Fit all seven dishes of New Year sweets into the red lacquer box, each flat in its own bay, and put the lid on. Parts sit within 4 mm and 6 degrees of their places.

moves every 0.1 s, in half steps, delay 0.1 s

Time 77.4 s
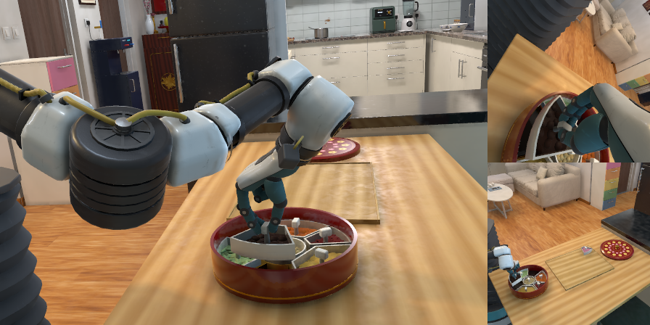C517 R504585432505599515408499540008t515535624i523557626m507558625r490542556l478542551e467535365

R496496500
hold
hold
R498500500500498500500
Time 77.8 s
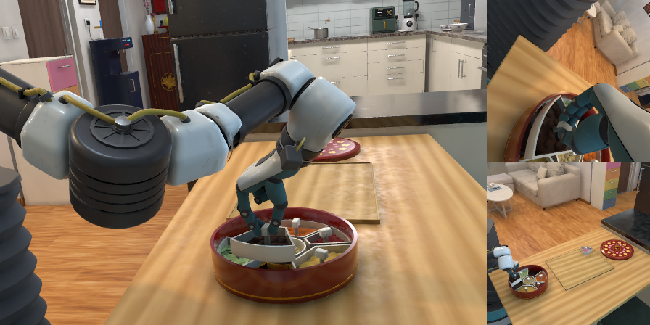C517 R504585432505599515408499540008t515535624i523557626m506558625r490543556l478542551e467535365

R498508500500496500500
R498518500
R498524498
R496534500
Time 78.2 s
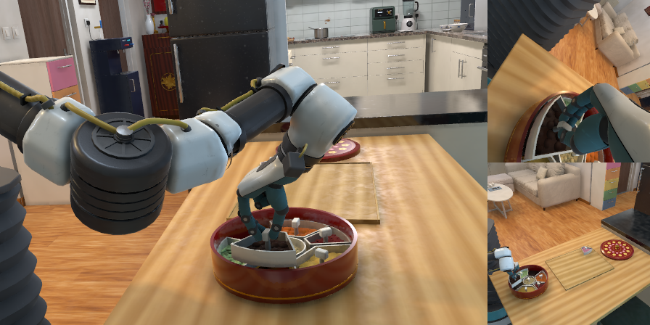C517 R504588431505599515408498538008t515535624i523557626m506558625r490543556l478542551e466538366

R496542500
R496540500
R498528500
R498518500
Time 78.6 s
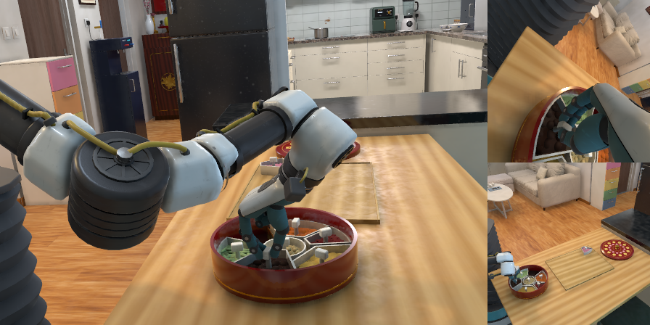C517 R504597431504599515408498538008t515535624i523557626m506558625r490543555l478542551e464543369

R498514500
R498512500
R498508500
R498502500
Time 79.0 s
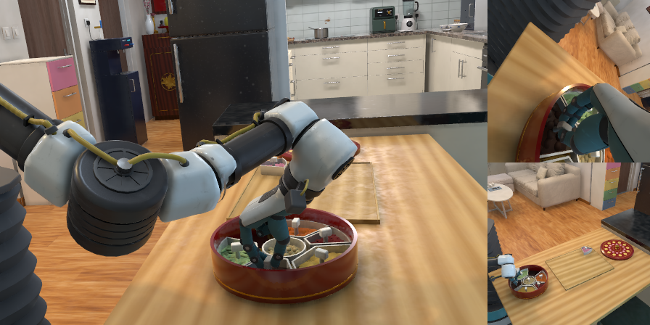C517 R504600431504599515408498538008t515535624i523557626m506558625r490543556l478542551e463546371

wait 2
R498496498t501508498i500496499m500497499
Rt500501500i500500501m500499500
R500496498t500498500i500502500m500502500
R498492498t500496500i500504500m500504500
